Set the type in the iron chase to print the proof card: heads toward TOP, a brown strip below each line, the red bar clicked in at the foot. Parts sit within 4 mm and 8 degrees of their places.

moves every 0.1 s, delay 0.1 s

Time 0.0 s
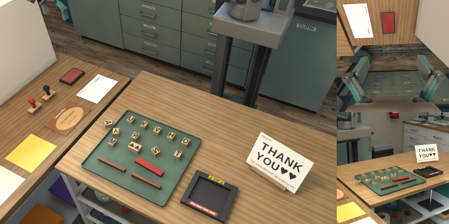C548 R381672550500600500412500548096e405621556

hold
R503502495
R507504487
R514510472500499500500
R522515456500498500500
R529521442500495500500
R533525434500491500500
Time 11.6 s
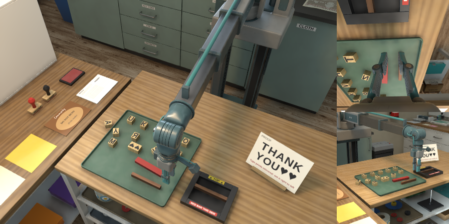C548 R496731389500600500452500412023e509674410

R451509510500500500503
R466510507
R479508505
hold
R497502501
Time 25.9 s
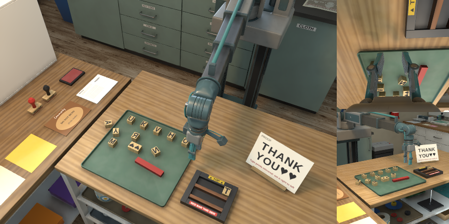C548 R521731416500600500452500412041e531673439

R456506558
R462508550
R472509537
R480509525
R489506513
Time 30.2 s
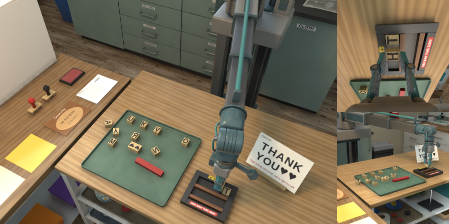C548 R543733382500600500452500412029e549676407

R501511500
R501511500
R502511499
R502510499
R502509499
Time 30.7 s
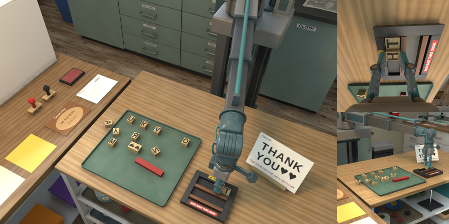C548 R543738382500600500452500412029e549680407

R501507500
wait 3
R500501500500500500510
R500501500500500500505
hold
hold
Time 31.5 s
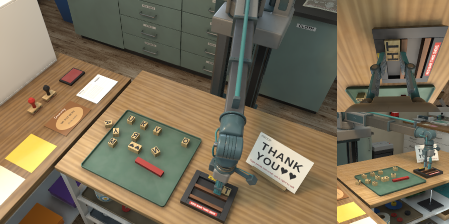C548 R543740382500600500452500412029e549682407

hold
hold
R500498500
R498492501
R493485505
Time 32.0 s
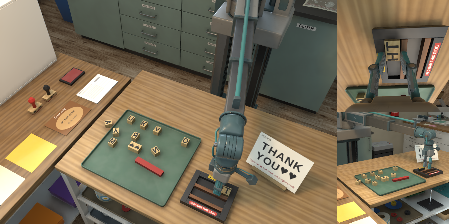C548 R543740382500600500452500412034e549682407

R478482515500503500500
R462482527500506500500
R447485537500510500500
R439489544500512500503
R435492547500514500500
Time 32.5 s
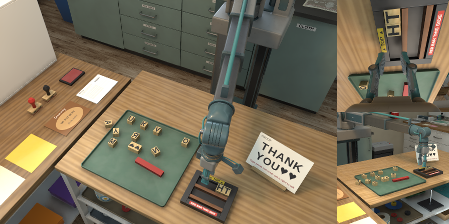C548 R531734391500600500446500416034e541676414

R434495548501515500500
R433496547501516500500
R433498547500516500500
R433499548500516500500
R433499548500516500500
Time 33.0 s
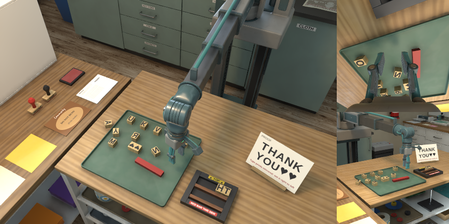C548 R504732411500600500429500429037e517674432

R433500548500516500503
R433500547500516501500
R433501548500517501500
R433502548501517501500
R433502548501517500500
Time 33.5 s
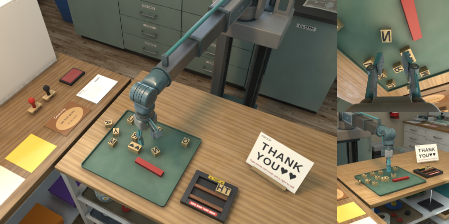C548 R476732432500600499415500448040e493674450

R433503547501516500500
R434504547500516500500
R436505546500515500500
R441506542500513501500
R449506537500511501500
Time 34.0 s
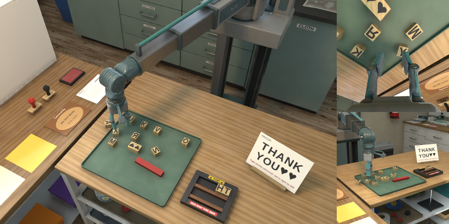C548 R450733452501600500405500469040e469675468

R462507528500508501500
R474507519
R486505510
R493503504501501500500
hold
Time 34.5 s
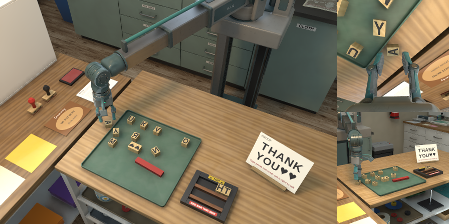C548 R436736461500600500403500477040e456678478

hold
hold
R501506500500501500500
R502513501500502500500
R502517501
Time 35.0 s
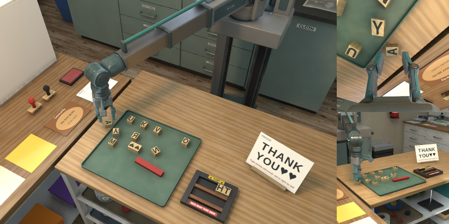C548 R436737461500600500402500478040e455678478

R501516500500501500482
R500511500
hold
hold
hold
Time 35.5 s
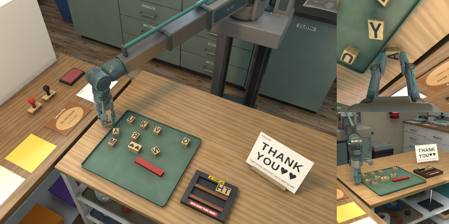C548 R437742462500600500402500480029e455683478

hold
R500500500500500500492
R500493500
R503484498
R516477488500499500500
R532476477500498500500
R548480465500494500500
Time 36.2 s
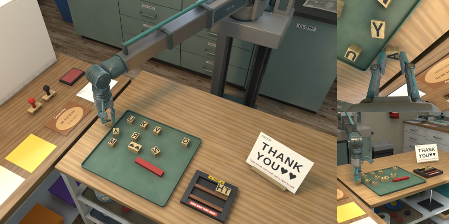C548 R438738461500600500402500480029e456679477

R557483459500491500500
R562487455500488500500
R564491454500486500500
R564494453500484500500
R564495453499484500500
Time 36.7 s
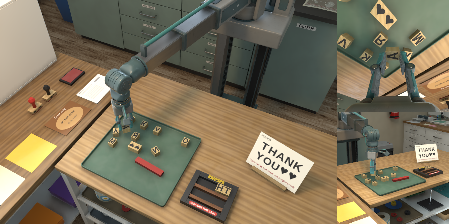C548 R460731444500600501405500467029e476673463

R564495453499483499500
R565496453499483499500
R565497453500482499500
R565498453500482500500
R564499454500482500500
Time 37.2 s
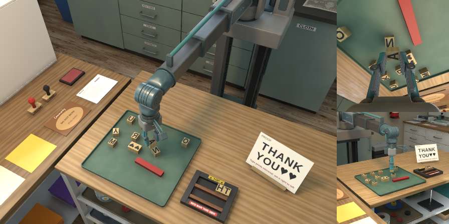C548 R486729424500600500416500446029e499672445

R564500454500482500500
R564501454500482499500
R565502453500481499500
R564503453500482499500
R563504455500482500500
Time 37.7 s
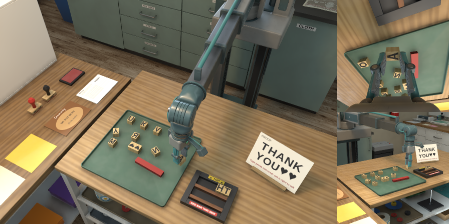C548 R512729404500600500433500426029e522672427

R556505459499485500500
R548507465499487500500
R535508474499491500500
R524508483
R513506491
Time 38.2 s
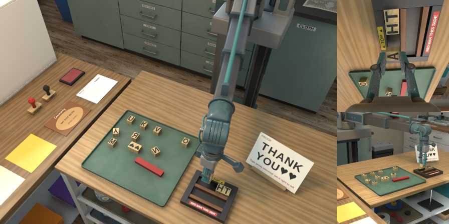C548 R534731388499600500450500413029e541674412

R506503496500499499500
hold
hold
hold
R500503501
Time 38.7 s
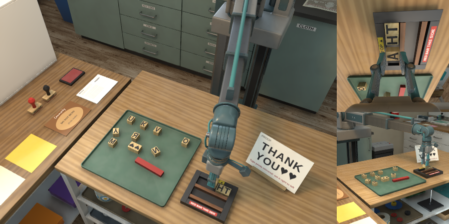C548 R538733385500600500452500412029e544675409

R499505501
R500508500
R500510500
R501511499
R501512499
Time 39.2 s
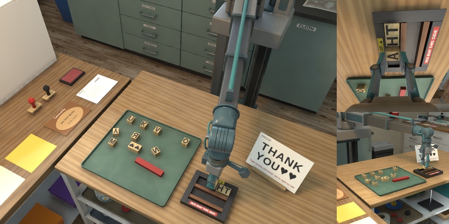C548 R538736385500600500452500412029e544677410

R502511499
R502510499
R501508499
R501507499
hold
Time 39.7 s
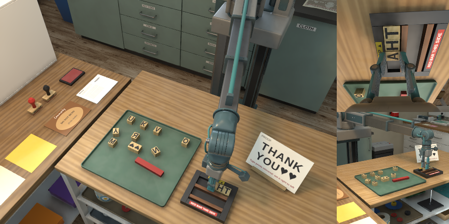C548 R538740385500600500452500412029e544681409

hold
hold
R500501500500500500510
R500501500500500500505
hold
hold
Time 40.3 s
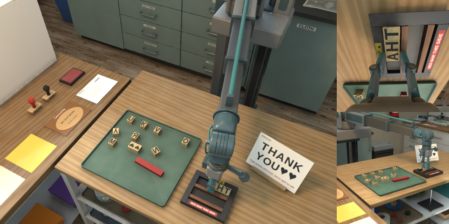C548 R538740385500600500452500412037e545682409

R499495501
R498487502
R488480509500495500500
R472477521500486500500
R454479533500476500503
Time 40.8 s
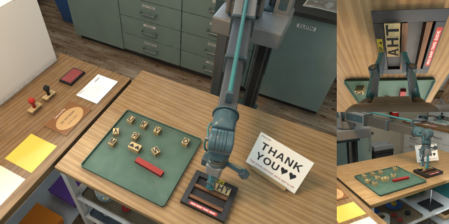C548 R536736386500600500455500411034e544679410

R443484541500468500500
R437490545500463500505
R436496546500460500500
R435499547500459500506
R435502547500459500500
